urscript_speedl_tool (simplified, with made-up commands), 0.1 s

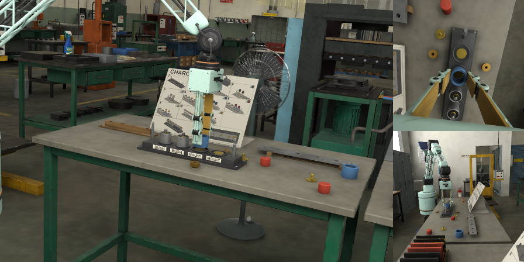R 48 398 1612, 0 100 0, -44 0 -90, 52. Base. Camera 481, 2 23 97, 100 -8 0

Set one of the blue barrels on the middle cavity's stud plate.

speedl(in_tool([-0.008, 0.005, 0.010, 0.00, 0.00, 0.00]), a=5)
rq_move(194)
set_base([0.000, 0.000, 0.00])
